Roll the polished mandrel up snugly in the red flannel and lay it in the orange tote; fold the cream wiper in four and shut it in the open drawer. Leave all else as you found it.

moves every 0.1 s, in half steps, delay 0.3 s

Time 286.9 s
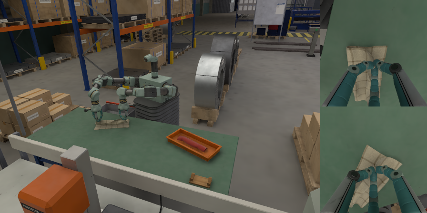C525 R362725659500600496492504600000t500496647i508508647m494503646e365660732 L419725663500600496560497420000t500508647i501495645m488497647e480653633

R502516499
R503506501500500500500
L501498502
hold
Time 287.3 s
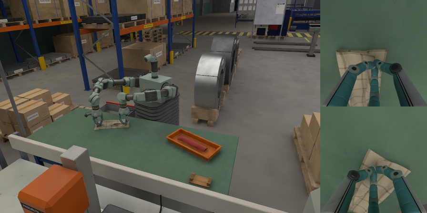C525 R362733657500600498492502600000t500496647i508508647m494503646e366664728 L420733661500600498560499420000t500508647i501495645m488497647e481658631

hold
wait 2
R502480506 L502482506
R501462513 L503464512
R499444524497500499500 L502444522497500499500
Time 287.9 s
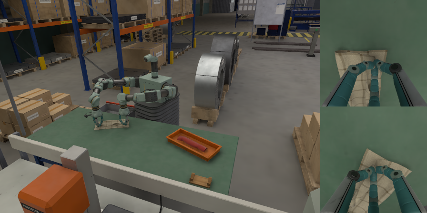C525 R362733657500600498492502600000t500496647i508508647m494503646e366664728 L420733661500600498560499420000t500508647i501495645m488497647e481659631

R500434533 L504434533
R498428546496500500500 L503430546496500500500
R499430555496500500500 L505430556496500500500
R499436567494500499500 L503436569494502499500
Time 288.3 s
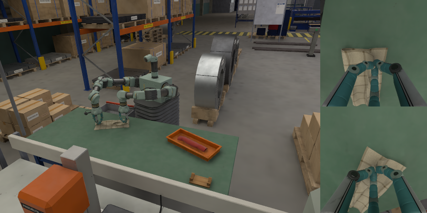C525 R362725660500600497492503600000t500496647i508508647m494503646e364659733 L420725664500600497560498420000t500508647i501495645m488497647e480653633

R498444575494498499500 L504444578493502497500
R498456584490498499500 L503458588490502499500
R497468589487500499500 L503470591487502499500
R498484584489500498500 L503484583490500499500
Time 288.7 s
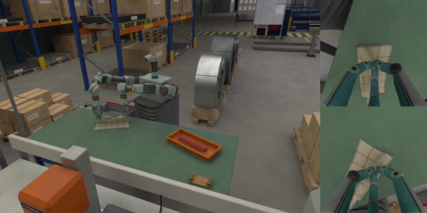C525 R361713671500600493492507599000t500496647i508508647m494503646e360652746 L420713675501600494559495420000t500507647i501495645m488497647e476644639

R500494571494500499500 L503494572494500499500
R503504546502500499500 L503504546500500500500
R503508519508500502500 L503510519507500500500
R504508491513500501500 L504510491513500501500
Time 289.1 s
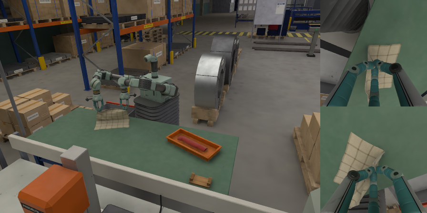C525 R360710686501599487492514599000t500496647i508508647m494503646e355652764 L420710691501599487559489420000t500507647i501495645m488497647e468640649

R505504466517500501500 L503506467518500503500
R505506447517500501500 L505506447518500503500
R504510436518500503500 L505510437518498503500
R502518432517500504500 L507518432515498502500
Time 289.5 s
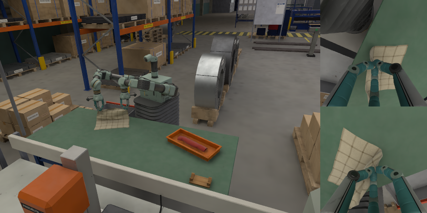C525 R360712686501600493492507599000t500496647i508508647m494503646e356651761 L420712691501600493559494419000t500507647i501495645m488497647e468643646

R504526431515500502500 L507526429514498500500
R503538437513500501500 L506538435514498500500
R503548441513500501500 L505548440513498501500
R501554450513500501500 L506554449513498501500i474519474
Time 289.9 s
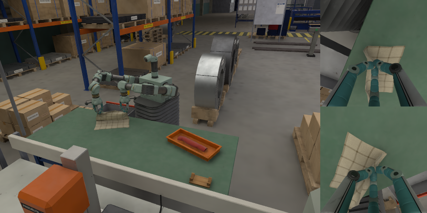C525 R360715675500600504492496600000t500496647i508508647m494503646e362651743 L420715680500600504559503419000t500508647i501495645m488497647e477649636

R501556457513500501500 L507556458513500501500
R500552467511500502500 L509554469510500501500
R499548477508498502500 L508550479508500502500
R497540488 L507540489506500501500
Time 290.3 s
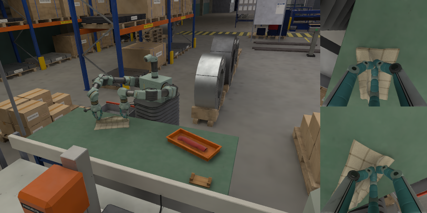C525 R360725665500599513492487599000t500496647i508508647m493503646e368657728 L421724670499599512560511421000t500508647i501495645m488497647e483659630

R498530497503500501500 L506530494504500500500
R498516501501500502500 L506516498
L504506500
hold
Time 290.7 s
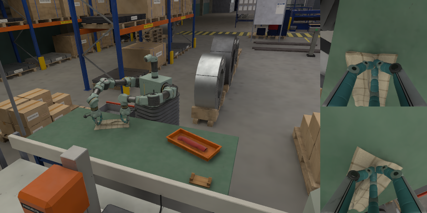C525 R360733661499599517492483598000t500496647i508508647m493503646e371663721 L422733667498599517560515421000t500508647i501495645m488497647e485665627

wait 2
R500500500t500525482i469478473m530483473 Li474519475m535516472
R499500498t500516488i478483482m521488482 L503498501t500482488i483514484m526511481
R499498498t500497496i496494494m503499494 L504496500t500501496i503503497m508501494
R497496499t500486500i510502500m489508500 L505496497t500514499i517494501m494493499
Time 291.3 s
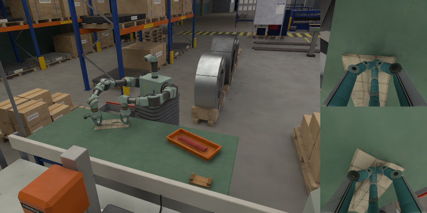C525 R360733661499599517492483598000t500496646i508508647m493503646e372663720 L422734666498598517560515421000t500508647i501495645m488497647e486666627

R499496498t500482500i513504500m486510501 L505496497t500516500i520493502m492491500
R499496498t500483502i515506502m486511503 L505496497t500515502i519492503m491491501
R501494497497500499500t500492501i507504501m493505502 L503494498496500500500t500506501i508496502m494496501
R501494497493500500500t500499501i502501501m498501501 L505494497493500500500t500500501m498499500
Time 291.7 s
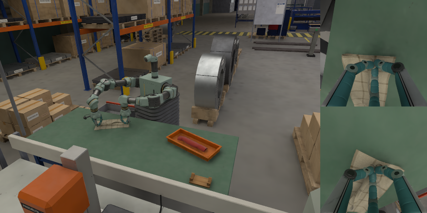C525 R359733661498599517492483598009t500488645i511507645m489505644e372663720 L422734666499598517560515421011t500515645i509494644m487494645e486666626

R501494497i499500500 Lt500498500i498500500
R501496497t500501500m501499500 L503496498496500500500
R501496490494502499500 L503496493496502500500
R502496480490504499500 L505494485493502500500
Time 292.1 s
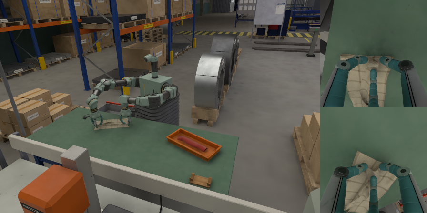C525 R359733660499599515491485599032t500476647i521512647m479512647e372663720 L423733665499599515560512421032t500524647i521488647m480488647e486665627

R502494473487506499500 L503494479493504500500
R502492470486508500500 L504494476490504499500
R502492470486508500500 L504496476490506499500
R502490473487508501500t500496500i503502500m497502500 L502494477490506499500
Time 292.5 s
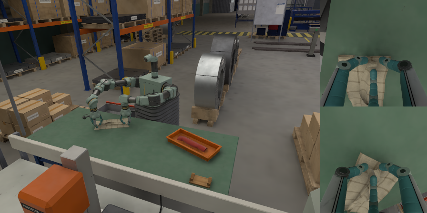C525 R359733657499599511493489599030t500477647i520512647m480511647e372664720 L423733663499599512559510420031t500523647i520488647m480488646e487663627

R501484476489510502500t500493500i506503500m494504500 L501492478491506501500
R502478480493516500500 L501490478490504499500t500504500i504498500m497498500
R502464485496524500500 L499490479491506501500t500507500i506497500m494497500
R502454492498530501500 L496486479493508500500m495497500
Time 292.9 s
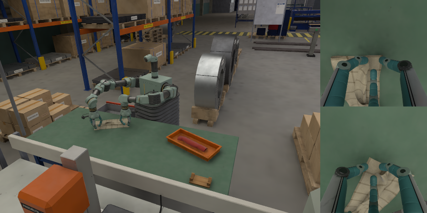C525 R359732651500600502498498600033t500475647i521512646m479512647e373665719 L423732658500600506556505417031t500523647i520488647m480488646e487661627

R504450502500534500500 L491476478496512500500
R509454518500536500500 L485468476497516499500
R514464545500538500500 L478460476498522501500
R522474572500542500500 L470456479498524501500
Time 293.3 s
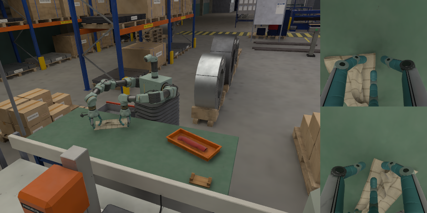C525 R358726648500600500513500599044t500470647i526515647m474515647e375662717 L423731654500600501553501415042t500529647i525486647m475486646e487658628

R524482591500544500500 L456458487500526500500
R527484599500544500500 L444464497500528500500
R530486600500544500500 L430472509500528500500
R535486596500544500500 L421480517498528501500
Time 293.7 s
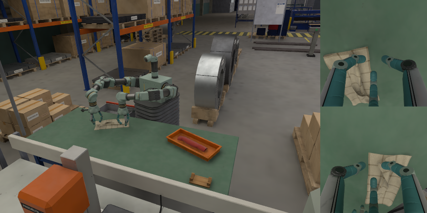C525 R361720656500600500537500593044t500470647i526515647m474515647e367656729 L418724649500600500541500409044t500530647i526485647m474485646e484653630

R554490586502546499500 L420486522500526500500
R574492576502544499500 L422488523500524500500
R589494562502540499500 L435490520500522500500
R590496549502536499500 L444490516499520503500
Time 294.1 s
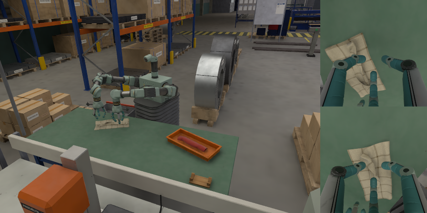C525 R366718674499600499561501579044t500470647i526515647m474515647e360654746 L405719651500600500524500403044t500530647i526485647m474485646e472652639

R578496538502528499500 L456492513499516503500
R560498528502522499500 L466492510499512503500
R537498517 L481494507
R517498508499506498500
